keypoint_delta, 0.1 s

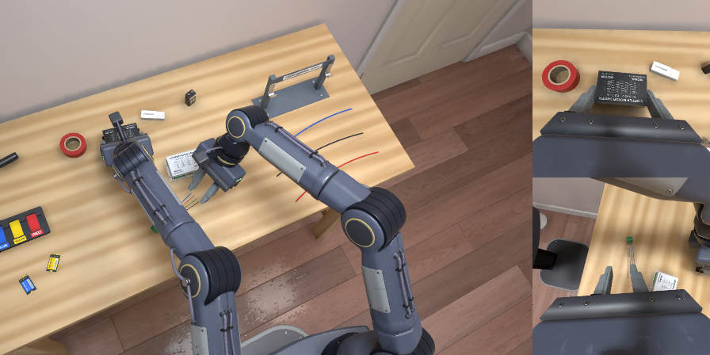R 27 1045 400, -37 86 -36, -69 0 72, 31. L -168 1145 562, -23 77 60, 93 0 36, 86. Camera 1956, 16 91 39, 99 -17 0

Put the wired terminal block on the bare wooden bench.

R500500500 L500505500491499497510499505
